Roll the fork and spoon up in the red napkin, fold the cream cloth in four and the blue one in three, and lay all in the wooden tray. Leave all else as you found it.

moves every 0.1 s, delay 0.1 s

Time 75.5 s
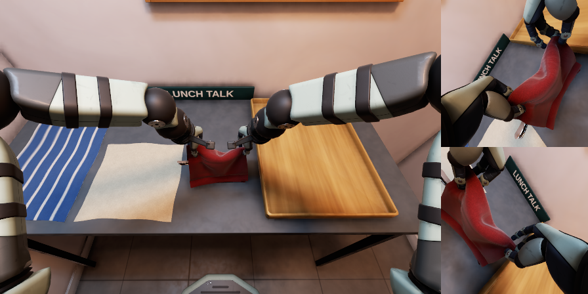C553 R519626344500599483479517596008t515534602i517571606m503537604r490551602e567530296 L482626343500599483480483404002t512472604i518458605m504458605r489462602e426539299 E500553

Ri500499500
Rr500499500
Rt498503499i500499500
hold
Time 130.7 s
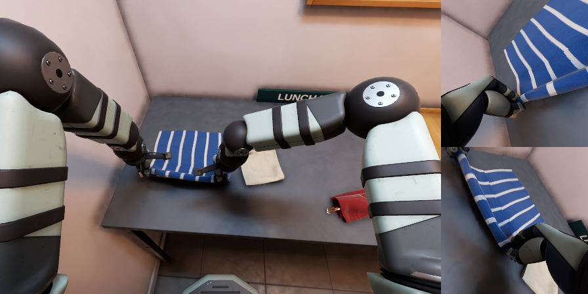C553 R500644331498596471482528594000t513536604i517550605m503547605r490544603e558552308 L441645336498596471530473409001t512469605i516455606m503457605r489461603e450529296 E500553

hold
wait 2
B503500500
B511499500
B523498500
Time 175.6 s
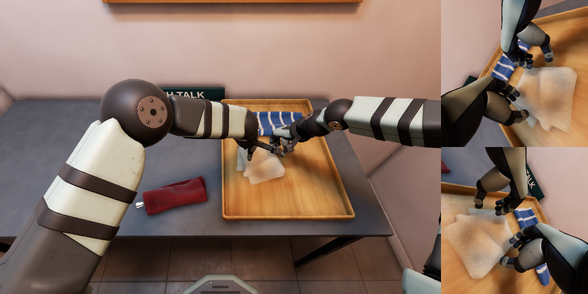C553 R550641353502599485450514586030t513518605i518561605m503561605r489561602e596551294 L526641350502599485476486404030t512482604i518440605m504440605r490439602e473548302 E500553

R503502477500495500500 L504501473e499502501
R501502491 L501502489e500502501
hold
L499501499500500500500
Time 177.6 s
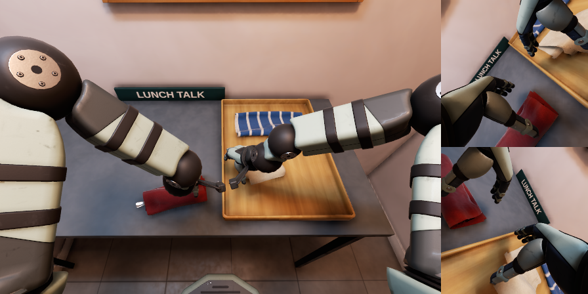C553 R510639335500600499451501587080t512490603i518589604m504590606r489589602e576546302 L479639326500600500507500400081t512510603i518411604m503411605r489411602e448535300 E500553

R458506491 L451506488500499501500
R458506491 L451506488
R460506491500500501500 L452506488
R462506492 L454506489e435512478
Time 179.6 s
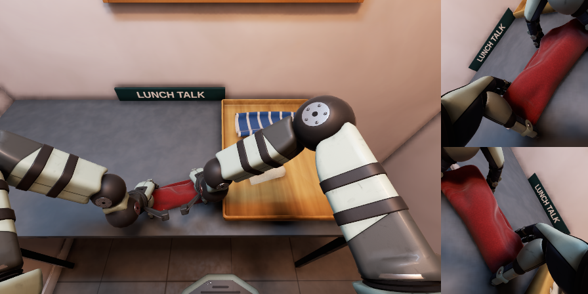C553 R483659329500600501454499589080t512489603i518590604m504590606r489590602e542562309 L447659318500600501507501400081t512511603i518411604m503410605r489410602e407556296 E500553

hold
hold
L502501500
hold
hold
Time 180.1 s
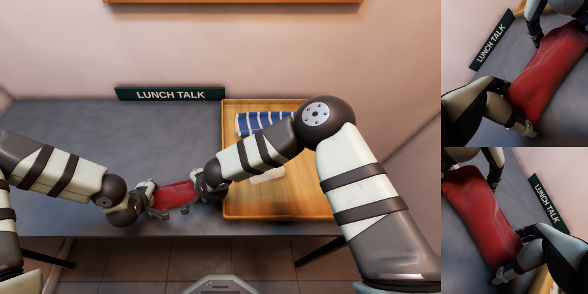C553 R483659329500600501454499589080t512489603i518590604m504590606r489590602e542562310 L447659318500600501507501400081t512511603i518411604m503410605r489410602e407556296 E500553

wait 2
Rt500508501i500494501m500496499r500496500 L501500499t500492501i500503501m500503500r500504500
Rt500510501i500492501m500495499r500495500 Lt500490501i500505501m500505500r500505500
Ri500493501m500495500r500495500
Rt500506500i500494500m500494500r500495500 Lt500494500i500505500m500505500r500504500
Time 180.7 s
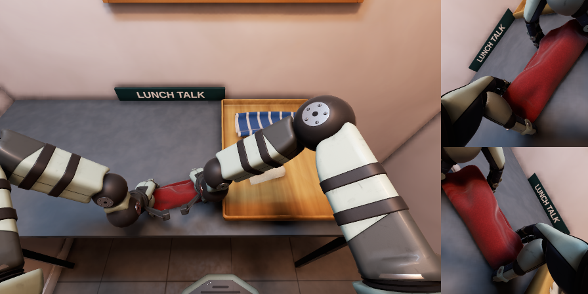C553 R483659329500600501454499589077t512495604i518584605m504586605r489587602e542562310 L447659318499600501507501400078t513504604i518414605m503413605r489413602e407556297 E500553

Rt500507500i500495500m500494500r500495500 L500500499t500494500i500505500m500505500r500504500
Rt500507500i500495500m500495500r500495500 Lt500493500i500505500m500505500r500504500
Rt500507500i500495500m500494500r500495500 Lt500493500i500505500m500505500r500504500
R501500499t500507500i500495500m499495500r500495500 Lt500492500i500505500m500505500r500504500
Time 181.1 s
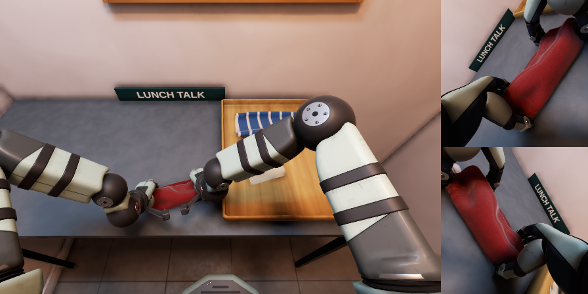C553 R483659329500600501454499589062t512504604i518577605m504580605r489581602e542562310 L447658318499600501507501400064t513497604i518420605m503419605r490418602e407556297 E500553

Rt500507500i500495500m499495500r500495500 Lt500493500i500505500m500505500r500504500
Ri500495500m500495500r500495500 Lt500494500i500505500m500505500r500505500
Rt500505500i500495500m500495500r500495500 Li500505500m500505500r500505500
Ri500495500m500495500r500495500 Lt500497500i500505500m500505500r500505500
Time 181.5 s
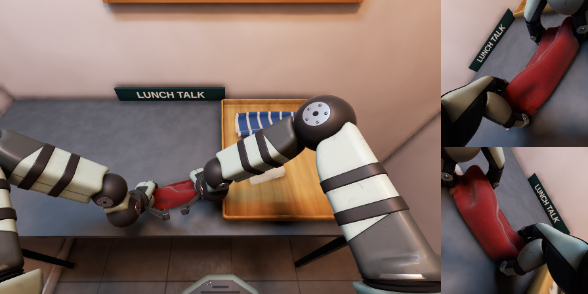C553 R483658329500600501454499589049t512511604i518571605m503574605r489574602e542561310 L447658318499600501507501400050t513489604i518427605m504425605r490423602e407556297 E500553

Rt500503500i500495500m500495500r500495500 Lt500497500i500505500m500505500r500505500
Rt500503500i500495500m500495500r500495500 Lt500497500i500505500m500505500r500505500
Rt500503500i500495500m500495500r500495500 Lt500497500i500505500m500505500r500505500
Rt500503500i500495500m500495500r500495500 Lt500497500i500505500m500505500r500505500
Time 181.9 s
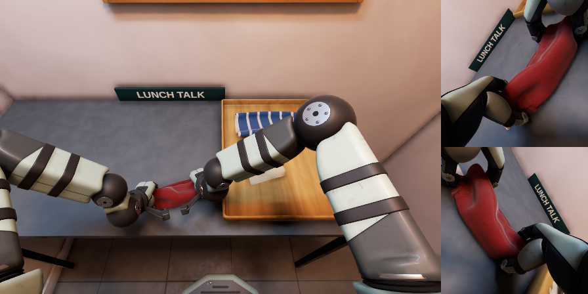C553 R483658329500600501454499589039t512514604i517565605m503567605r489568602e542561310 L447658318500600501507501400041t512486604i517432605m504431605r490430602e407556297 E500553

Rt500503500i500495500m500495500r500495500 Lt500497500i500505500m500505500r500505500
Rt500503500i500495500m500495500r500495500 Lt500497500i500505500m500505500r500505500
Rt500503500i500495500m500496500r500495500 Lt500497500i500505500m500505500r500505500
Rt500504500i500495500m500495500r500495500 Lt500496500i500505500m500505500r500505500
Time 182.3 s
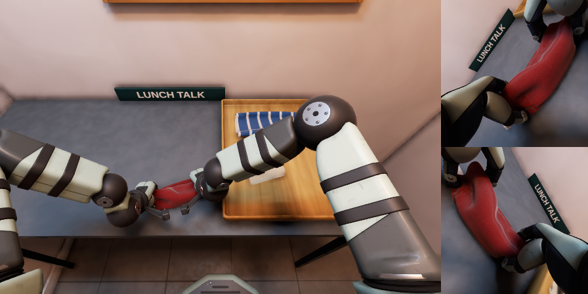C553 R483658329500600501454499589030t512517604i517560605m503561605r489562602e542561310 L447658318499600501507501400033t512483604i517438605m504437605r490436602e407556297 E500553

Rt500504500i500495500m500496500r500495500 Lt500496500i500505500m500506500r500505500
Rt500504500i500495500m500495500r500495500 Lt500496500i500505500m500506500r500505500
Rt500504500i500494500m500495500r500495500 Lt500496500i500506500m500506500r500505500
Rt500504500i500494500m500495500r500495500 Lt500495500i500506500m500506500r500505500
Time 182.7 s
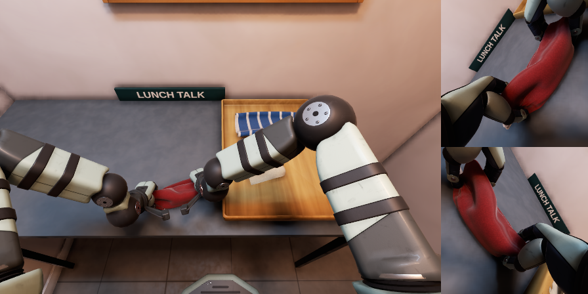C553 R483658329500600501454499589021t512521604i517554606m503556605r489556602e542561310 L447658318499600501507501400024t512480605i517444606m504443606r490442602e407556297 E500553

Rt500505500i500494500m500495500r500494500 Lt500495500i500506500m500506500r500505500
Rt500505500i500493500m500495500r500494500 Lt500494500i500507500m500506500r500505500
Rt500505500i500493499m500495500r500494500 Lt500494499i500507499m500506499r500506500
Rt500506500i500492499m500495500r500494500 Lt500493499i500508499m500507499r500506500
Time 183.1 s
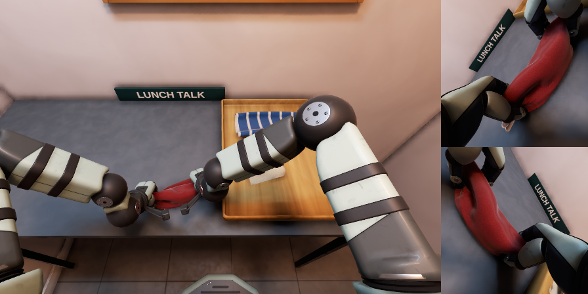C553 R483658329500600501454499589011t512525605i518548606m503550605r489549602e542561310 L447658318500600501507501400015t512477605i518449606m504449606r490448602e407556297 E500553

Rt500507500i500492498m500495500r500494500 Lt500497499i500508499m500507499r500506500
R500499500t500508499m500495500r500494500 L500499499i500505499m500507499r500506500
R500490501t500504499i500497499m500494500r500494500 L500490500i500502499m500507499r500506499
R500479502m500493499 L500479501m500507499r500506499
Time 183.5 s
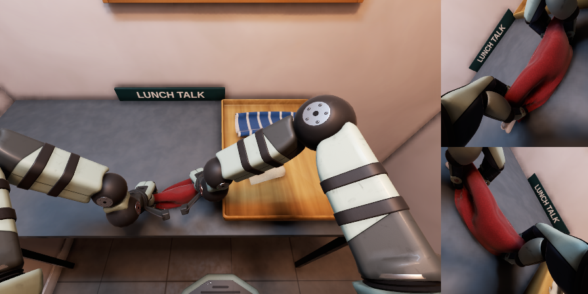C553 R483658329500600501454499589005t512527606i518544606m503545606r489542603e542561310 L447658318500600501507501400012t512478605i518454606m503454606r490455603e407555297 E500553

R500469503t501508499i499496499m500498499 L500470504t500494499i500503499m500502499r500506499
R499464505t501514497i499494498m501498498 L499465506499500500500t501490498i499507498m500502498
R497460510t502519494i499491496m501497497 L498460510t501485496i499509497m500503497
R496458514499500500500t502520493i499489495m501495497 L497457514t501484496i499509497
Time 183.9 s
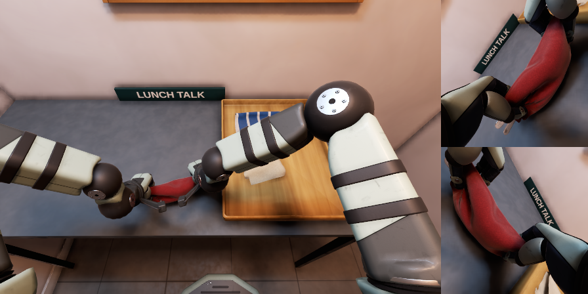C553 R482647331500600501454499589003t512527606i518543606m503543606r489538603e544553308 L447647320500600500507500400006t513476605i518456605m503458606r489460603e407545292 E500553

R496458515 L497458515m501504498
R497463513 L497462513
R498478507i497489496 L498478507t501484495i499509496m501505498e492491485
R499492502 L499492503e494499494
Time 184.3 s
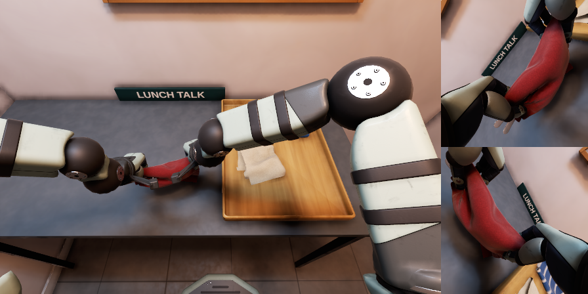C553 R481630337500600500454500589002t513529606i520543606m504544606r489538603e547542304 L445630326500600500507500400005t513474605i517457606m504458605r489460603e405532281 E500553

Le498502500
hold
hold
R501500498 L501500498
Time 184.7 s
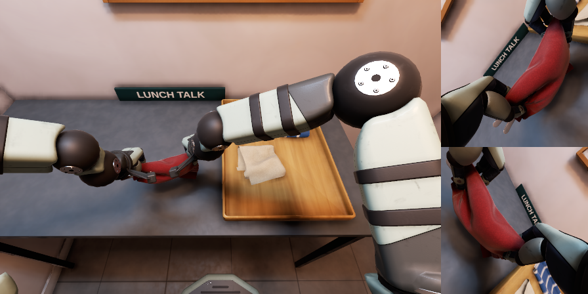C553 R481628337500600500454500589002t512529606i518543606m504544606r489538603e547541303 L445628327500600500507500400004t513474605i517457605m504458606r489460603e403533280 E500553

R501500498 L501500498
R502500498
hold
hold
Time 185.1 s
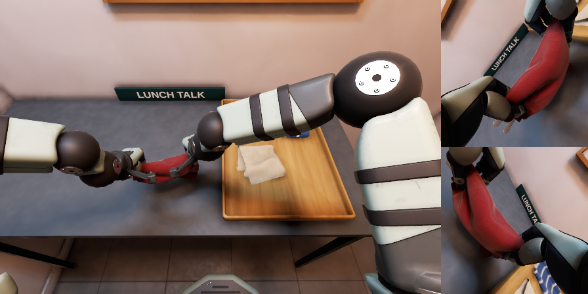C553 R481627337500600500454500589002t512529606i518543606m504544606r489538603e548541303 L445627327500600500507500400004t513474605i517457605m504458606r489460603e403532280 E500553

L501501498
hold
hold
L500500499
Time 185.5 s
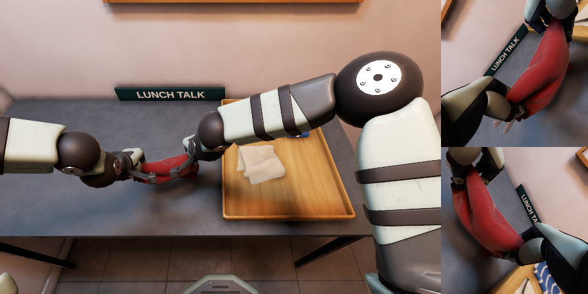C553 R481627337500600500454500589002t512529606i518543606m504544606r489538603e548541303 L445628326500600500507500400004t513474605i517457605m504458606r489460603e404532280 E500553

hold
hold
hold
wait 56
R518501499499501500500e516501502 L518501501499502499500
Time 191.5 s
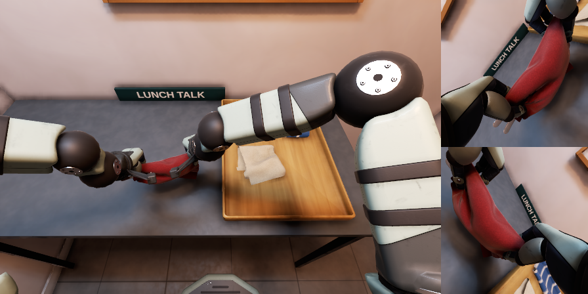C553 R481627337500600500454500589002t512529606i518543606m504544606r489538603e548541303 L445628326500600500507500400004t513474605i517457605m504458606r489460603e403532280 E500553

R536502499497503500500e532500501 L536502503497504499500
R551503499496504500500e542498498 L550502505496505500500
R554503499495505499500e544498495 L554502505495504500500
R554501499495505499500 L554502504495505499500
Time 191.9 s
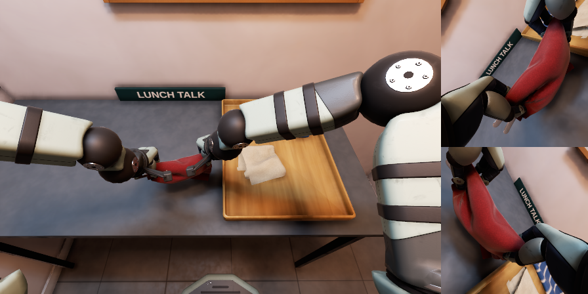C553 R493628337500600497457503590002t512529606i518543606m504544606r489538603e559541303 L457628328500600496502496400004t513474605i517457606m504458606r489460603e415530287 E500553

R553501499495505499500 L553503504495505498500
R553502499495505499500 L553503504496505498500
R554503498495505499500 L553502505496505499500
R554502499495505499500 L553502505495505499500
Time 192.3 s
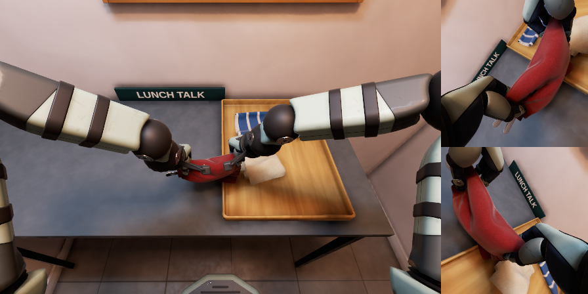C553 R515629337501599489464510593002t512529606i518543606m504544606r489538603e577540299 L479629330501599489496489401004t513474605i517457606m504458606r489460603e434530295 E500553

R553502499495505499500e541506480 L553502505495505499500
R553502499495504499500e539507478 L552503505496505499500
R553503499495504499500e536508477 L552502505496505499500
R553503499496505499500e531508477 L552502505496505499500
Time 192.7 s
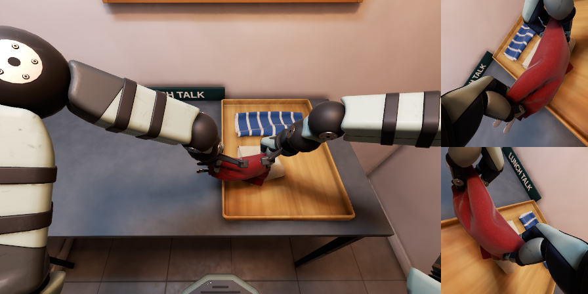C553 R537630336500598482470517594002t512528606i518543606m504544606r489538603e594542291 L500630332501598482488482402004t513474605i517457606m504458606r489460603e450533299 E500553

R552504498495505499500e527509478 L551504504495505499500
R545509497491504499500e518509486 L543510502492504499500
R536516496487503499500 L535516499487503499500
R520523494484502499500 L520522497484502499500
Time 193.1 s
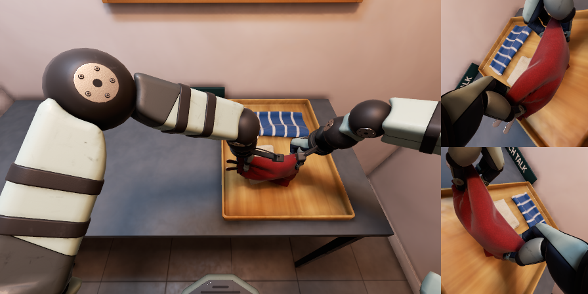C553 R558632336500596474476526594002t512528606i518543606m504543606r489538603e606546282 L521632334500596473482474405004t513474605i517457606m504458606r489460603e465539300 E500553

R508526493482501499500 L507526494483501499500
R500526491482500499500 L500527492483500500500
R499525489482500499500 L498526489482500500500
R499523486482500499500 L499523486482500500500
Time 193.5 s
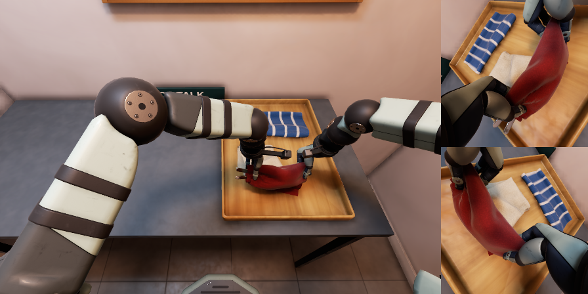C553 R564642332500587451478548585002t511529605i518543606m504543606r489538603e602549288 L527641331500587451480452415004t513473605i517457606m504458606r489460603e471551303 E500553

R500520484482500499500 L499521484482500500500
R499518483483500500500 L499519483483500500500
R499517484483500500500 L499517484483500500500
R499514492486500500500 L499514493486500500500
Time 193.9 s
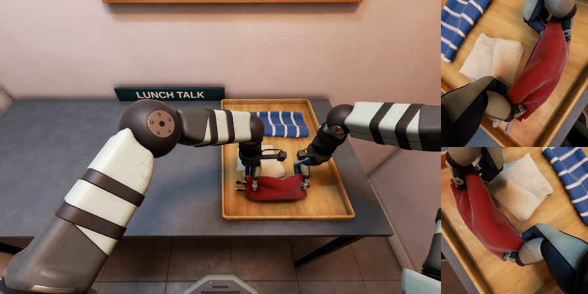C553 R564650325500571430478568570002t511529605i518543606m504543606r489538603e594554296 L527650324501571430480431430004t513473605i517457606m504458606r489460603e473561305 E500553

R499510502489500500500 L499511502489501500500
R499505504494500500500
L499502501498500500500
hold
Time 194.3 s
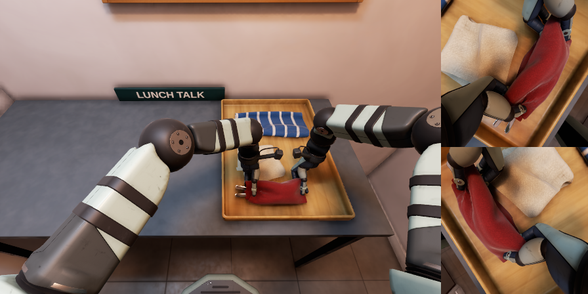C553 R564654324500559419478579557001t511529605i518542606m504543606r489538603e587559301 L527653323500559419480421442004t513473604i517457606m504458606r489461603e478569304 E500553

hold
hold
hold
R499501500 L498500499
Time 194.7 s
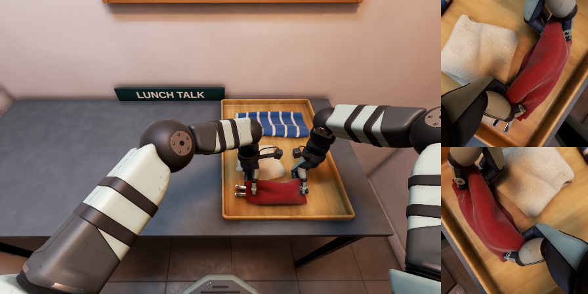C553 R564653324500559419478579557001t511529605i518542606m504543606r489538603e587559302 L527653324501559419480421442003t513473604i517456606m504457606r489461603e478570304 E500553

R498501501 L497500500t501486496
hold
hold
hold
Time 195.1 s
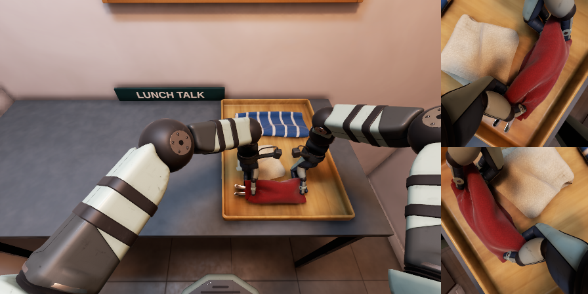C553 R564654325500559419478579557001t511529605i518542606m504543606r489538603e586560302 L526653324501559419480421442003t513473604i517456606m504457606r489461603e478569304 E500553

R499499499t503518494r500501500
R499498500t502511496i499497498m499501499r499507501 L499499500t500493498i501503499m499499499r500495501
R499498501t501495499i500513501m499514500r499517501 L499498500t500506500i501488501m499487500r499482501
R500498501t501483499i500522500m500520500r500525501 L499498501t499516500i501480500m500477500r499472501
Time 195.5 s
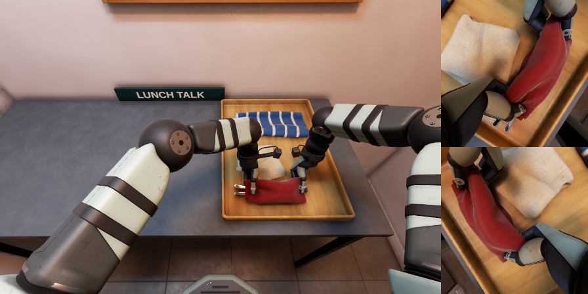C553 R564653325500559419478579557002t511529605i518544606m503545606r489542603e586559302 L526653324501559419480421442004t513472604i517455606m503456606r489458603e478569304 E500553

R500498501t501479500m500522500r501523499 L500498501t499519500i500477499m500482499r500476500
R499497502t501485500i500517499 L500497502t500513500i500482498m500486499r502488498
R499494505501500500500i500508499r501508499 L499494505501500500500i500492499m500491499r501492498
R499492510t500498500m500507500 L499492510502500500500i500498500m500493500r501493499
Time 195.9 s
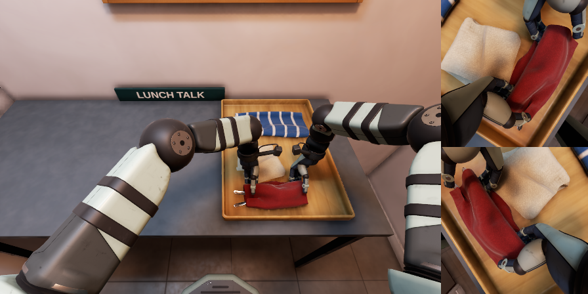C553 R564652326500559419478579558043t513511605i518567606m503566605r489567603e586559303 L527652325501559419480421442044t513489604i518431605m503435605r489434603e478569304 E500553

R499489513502500500500m500503500 L499489514503500500500i500501500r500496500
R499487514505500500500m500500499 L499488513504500500500m500500501r500499500
R500483511511500500500m500499500 L499483511510500500500i500501500m500501500r500501500
R500480507516500500500m500499500 L499480507516500500500
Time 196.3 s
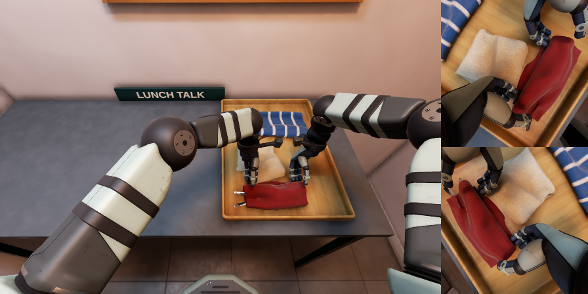C553 R564647332500563423478576562047t513510605i518569605m503569605r490569603e584556302 L526647331501563422480424438047t513490604i518431605m503430606r490429602e479567303 E500553

R500478503519500500500e530482476 L500478503519500500500r500501500
R499479500519500500500 L500480500519500500500r500501500
R499481499520500500500 L499480499520500500500
R500481499520500500500 L497481499520500500500e483474497
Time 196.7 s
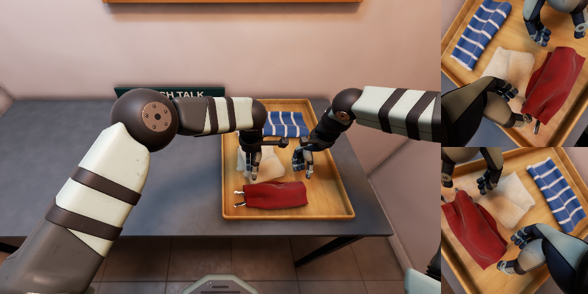C553 R564639334500581442478557579047t513510605i518569605m503569605r490569603e595549294 L526639333500581442480443420047t513490604i518431605m503431605r490431602e473554303 E500553

R504481496520501500500 L490481496519499500500e481474496
R508482493518502500500 L481482494518498500500
R515485489514503499500 L466485489515498500500
R521488485510503499500 L453488485511497501500
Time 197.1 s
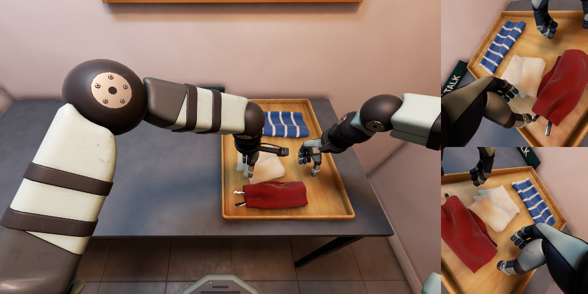C553 R566631333499594466480533592047t513510605i518569605m503569605r490569603e606546281 L521631333500594466482467407047t513490604i518431605m503431605r490431602e465542302 E500553

R525491483508504499500 L445491483507496501500
R525492482507504499500 L444492482506496501500
R525492483506504499500 L444492482506497501500
R525492483506504499500 L445492482506497501500
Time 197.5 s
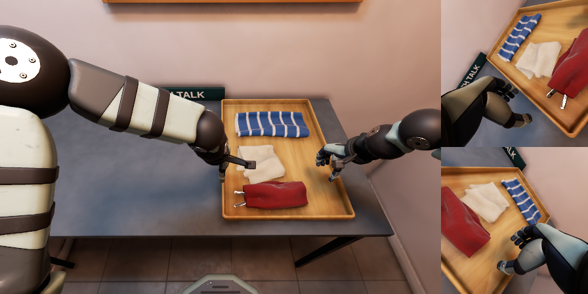C553 R577627327499598478485522597047t513510605i518569605m503569605r490569603e617549266 L499627327501597478487478403047t513490604i518431605m503431605r490431602e448532298 E500553

R524493484506504499500 L448493483506496501500e460488486
R520494485505503498500 L455494485505497502500e465492486
R512496491503502499500 L473497491503498501500
L489500497
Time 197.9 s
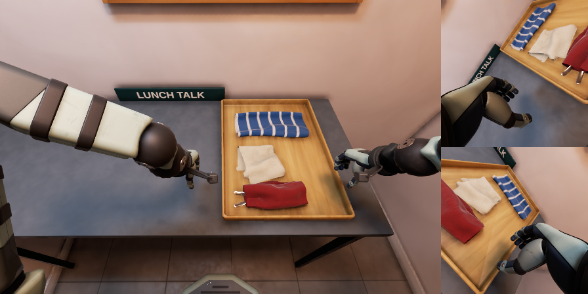C553 R586625322500599486490514599047t513510605i518569605m503569605r490569603e625560252 L479624321500599486491486401047t513490604i518431605m503431605r490431602e432526293 E500553

hold
hold
L500501498
hold
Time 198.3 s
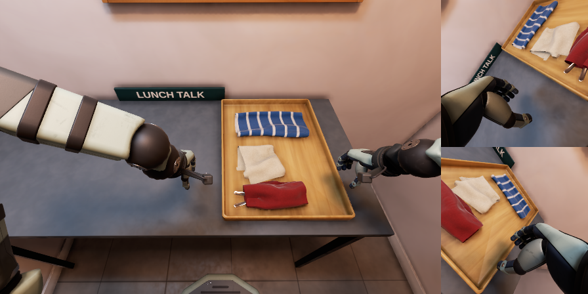C553 R587624322499599486491514599047t513510605i518569605m503569605r490569603e626562250 L478624321500599486492486401047t513490604i518431605m503431605r490431602e429526291 E500553

hold
R500501499
hold
hold
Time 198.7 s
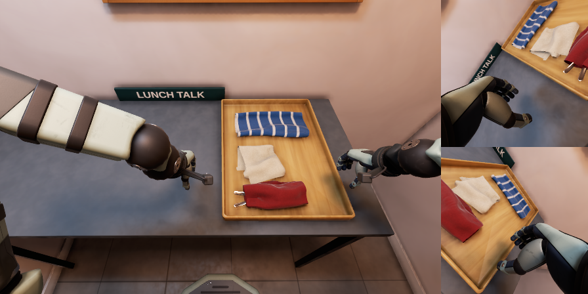C553 R587624322499599486491514599047t513510605i518569605m503569605r490569603e626562250 L478624321500599486492486401047t513490604i518431605m503431605r490431602e430526291 E500553

hold
hold
hold
hold
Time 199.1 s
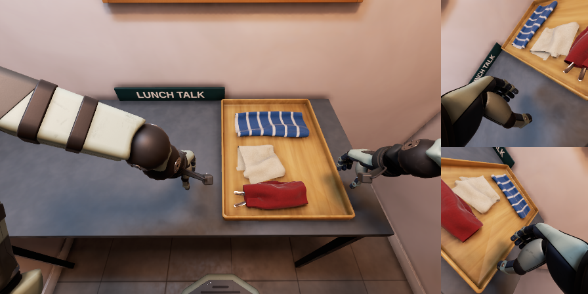C553 R587624322499599486491514599047t513510605i518569605m503569605r490569603e626562250 L478624321500599486492486401047t513490604i518431605m503431605r490431602e430526291 E500553

hold
hold
hold
hold
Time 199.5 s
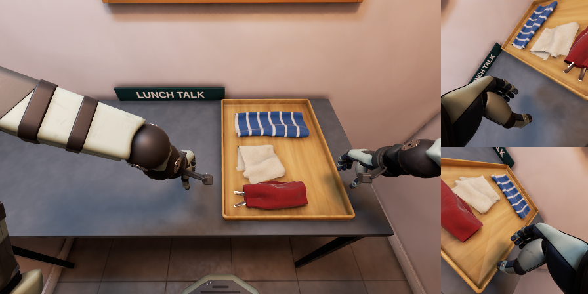C553 R587624322499599486491514599047t513510605i518569605m503569605r490569603e626562250 L478624321500599486492486401047t513490604i518431605m503431605r490431602e430526291 E500553

done
